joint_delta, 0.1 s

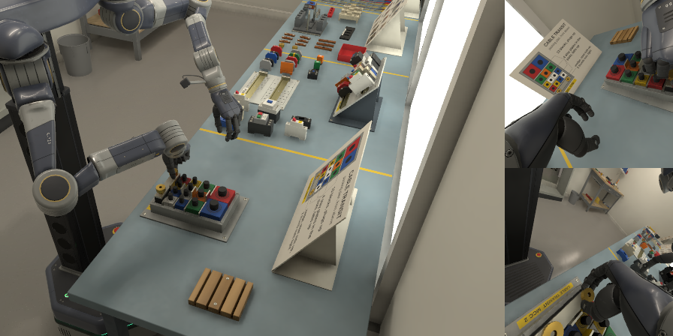R joints 41 54 -90 97 87 -75 -63, 352 -34 85, 0 0 -100, -41 91 0, 17, tips 11 29 124, 25 59 125, 6 64 126, -9 40 61, -21 40 56. L joints 61 80 -107 114 53 -46 36, 447 152 131, 0 -1 -100, -86 50 0, 36, tips 14 -22 124, 24 -72 126, 6 -72 126, -10 -40 66, -21 -39 59. Torso joints 636. Base. Camera 878 -953 960, -22 74 -63, 95 32 5

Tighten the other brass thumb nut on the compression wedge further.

R572464468572391568685484t509537483i496486494m499478490r500500498l500500499 L499499499498500501499501t500500500i500500500m500500500r500500500l500500500 B500500500
